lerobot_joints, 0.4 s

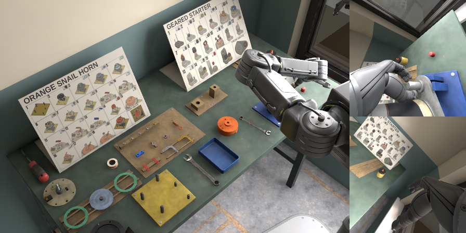R joints 122 78 -119 95 96 -55 0, 533 -424 275, 0 0 -100, 97 26 0, 81, tips 13 -8 104, 19 87 105, 5 83 106, -9 33 55, -19 34 49. L joints 87 -2 -112 99 38 -74 72, 461 -122 106, 25 27 -93, -78 62 -3, 30, tips 13 -18 105, 20 -60 105, 6 -61 106, -8 -34 56, -18 -33 50. Torso joints 766. Base. Camera -299 818 1164, 59 -32 -74, -49 -87 -1
{"right_j1.pos": 122.3, "right_j2.pos": 78.3, "right_j3.pos": -119.3, "right_j4.pos": 94.7, "right_j5.pos": 96.4, "right_j6.pos": -54.8, "right_j7.pos": -0.3, "right_grip.pos": 100, "right_thumb_x.pos": 12.9, "right_thumb_y.pos": -8.5, "right_thumb_z.pos": 103.7, "right_index_x.pos": 19.3, "right_index_y.pos": 86.7, "right_index_z.pos": 105.1, "right_middle_x.pos": 4.7, "right_middle_y.pos": 83.2, "right_middle_z.pos": 106.2, "right_ring_x.pos": -8.6, "right_ring_y.pos": 33.3, "right_ring_z.pos": 55.0, "right_little_x.pos": -18.5, "right_little_y.pos": 33.7, "right_little_z.pos": 49.2, "left_j1.pos": 87.1, "left_j2.pos": -1.8, "left_j3.pos": -111.6, "left_j4.pos": 98.5, "left_j5.pos": 37.9, "left_j6.pos": -74.1, "left_j7.pos": 71.7, "left_grip.pos": 37, "left_thumb_x.pos": 12.9, "left_thumb_y.pos": -18.0, "left_thumb_z.pos": 104.6, "left_index_x.pos": 19.9, "left_index_y.pos": -59.9, "left_index_z.pos": 105.3, "left_middle_x.pos": 5.9, "left_middle_y.pos": -60.6, "left_middle_z.pos": 105.8, "left_ring_x.pos": -8.3, "left_ring_y.pos": -33.7, "left_ring_z.pos": 55.5, "left_little_x.pos": -18.2, "left_little_y.pos": -33.2, "left_little_z.pos": 49.6, "t1.pos": 765.5, "forward.pos": 0.0, "left.pos": 0.0, "turn_left.pos": 0.0}

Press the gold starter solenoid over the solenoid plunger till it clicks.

{"right_j1.pos": 121.7, "right_j2.pos": 76.4, "right_j3.pos": -119.4, "right_j4.pos": 94.6, "right_j5.pos": 95.8, "right_j6.pos": -54.0, "right_j7.pos": 2.2, "right_grip.pos": 100, "right_thumb_x.pos": 12.4, "right_thumb_y.pos": -10.8, "right_thumb_z.pos": 103.4, "right_index_x.pos": 19.7, "right_index_y.pos": 89.0, "right_index_z.pos": 104.7, "right_middle_x.pos": 5.4, "right_middle_y.pos": 90.0, "right_middle_z.pos": 105.0, "right_ring_x.pos": -8.7, "right_ring_y.pos": 33.4, "right_ring_z.pos": 54.4, "right_little_x.pos": -18.4, "right_little_y.pos": 33.8, "right_little_z.pos": 49.0, "left_j1.pos": 88.5, "left_j2.pos": -1.2, "left_j3.pos": -110.4, "left_j4.pos": 99.8, "left_j5.pos": 39.3, "left_j6.pos": -74.8, "left_j7.pos": 71.1, "left_grip.pos": 37, "left_thumb_x.pos": 12.9, "left_thumb_y.pos": -17.3, "left_thumb_z.pos": 104.5, "left_index_x.pos": 19.9, "left_index_y.pos": -59.4, "left_index_z.pos": 105.3, "left_middle_x.pos": 5.9, "left_middle_y.pos": -60.8, "left_middle_z.pos": 105.9, "left_ring_x.pos": -8.3, "left_ring_y.pos": -33.7, "left_ring_z.pos": 55.7, "left_little_x.pos": -18.4, "left_little_y.pos": -33.4, "left_little_z.pos": 49.2, "t1.pos": 765.6, "forward.pos": 0.0, "left.pos": -0.1, "turn_left.pos": 0.0}
